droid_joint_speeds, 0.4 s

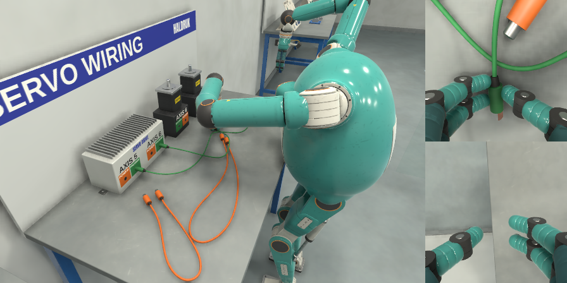R joints 51 131 -50 124 119 -71 -77, 266 -467 195, 1 1 -100, 0 100 1, 27, tips 0 -22 145, 12 21 147, -12 21 147. L joints 82 24 -70 84 76 -84 -44, 459 -39 17, 3 -8 -100, 48 87 -6, 10, tips 0 14 144, 12 -13 145, -12 -13 146. Torso joints 480. Base. Camera 20 980 699, 33 -75 -57, -92 -40 0

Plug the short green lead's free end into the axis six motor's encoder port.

[0.00, 0.00, 0.00, 0.00, 0.00, 0.00, 0.00, 0.79, 0.000, 0.000, 0.000, 0.000, 0.000, 0.000, 0.000, 0.000, 0.000, 0.00, -0.01, 0.00, -0.01, -0.01, 0.01, 0.00, 1.00, 0.000, -0.028, -0.012, 0.000, 0.022, -0.008, 0.000, 0.026, -0.011, -0.001, 0.000, 0.000, 0.000]
